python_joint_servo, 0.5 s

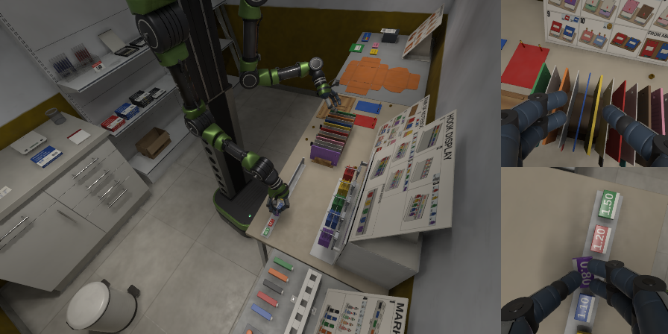R joints -3 -5 84 8 -38 143, 504 -224 66, 12 -26 -96, -87 -50 3, 5, tips 0 -11 145, 12 11 147, -12 11 147. L joints 46 -17 112 53 -84 48, 430 399 215, 60 22 -77, 34 -94 0, 36, tips 0 27 145, 12 -26 147, -12 -26 147. Torso joints 839. Base. Camera 825 -608 996, -49 41 -77, 74 66 -12
right.servo_j([-0.056, -0.080, 1.459, 0.140, -0.671, 2.488])
right.gripper.move(0.005)
right.move_thumb(0.000, -0.011, 0.145)
right.move_index(0.012, 0.011, 0.147)
right.move_middle(-0.012, 0.011, 0.147)
left.servo_j([0.801, -0.292, 1.959, 0.924, -1.468, 0.846])
left.gripper.move(0.036)
left.move_thumb(0.000, 0.027, 0.145)
left.move_index(0.012, -0.026, 0.147)
left.move_middle(-0.012, -0.026, 0.147)
torso.move(0.839)
base.move(0.000, 0.000, 0.000)

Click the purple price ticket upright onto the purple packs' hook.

right.servo_j([-0.113, -0.102, 1.471, 0.115, -0.629, 2.116])
right.gripper.move(0.000)
right.move_thumb(0.000, 0.017, 0.128)
right.move_index(0.012, -0.012, 0.135)
right.move_middle(-0.012, -0.012, 0.135)
